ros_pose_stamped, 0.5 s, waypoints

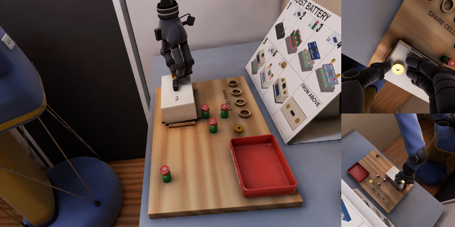R 597 -432 125, 0 0 -100, 0 -100 0, 30, tips 0 -26 176, 15 25 177, -15 29 178. Base. Camera 286 -1038 515, 30 71 -64, 86 -50 -15
pose: {position: {x: 0.5966, y: -0.4318, z: 0.1250}, orientation: {x: -1.000, y: 0.000, z: -0.002, w: 0.001}}
gripper: {position: 0.0298}
thumb: {thumb_x: 0.0000, thumb_y: -0.0256, thumb_z: 0.1757}
index: {index_x: 0.0152, index_y: 0.0246, index_z: 0.1772}
middle: {middle_x: -0.0152, middle_y: 0.0288, middle_z: 0.1780}
base: {forward: 0.0000, left: 0.0000, turn_left: 0.000}

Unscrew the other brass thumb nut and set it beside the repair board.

pose: {position: {x: 0.5958, y: -0.4327, z: 0.1276}, orientation: {x: -0.882, y: 0.472, z: -0.002, w: 0.000}}
gripper: {position: 0.0305}
thumb: {thumb_x: 0.0000, thumb_y: -0.0268, thumb_z: 0.1767}
index: {index_x: 0.0152, index_y: 0.0270, index_z: 0.1787}
middle: {middle_x: -0.0152, middle_y: 0.0253, middle_z: 0.1783}
base: {forward: -0.0001, left: 0.0000, turn_left: 0.000}
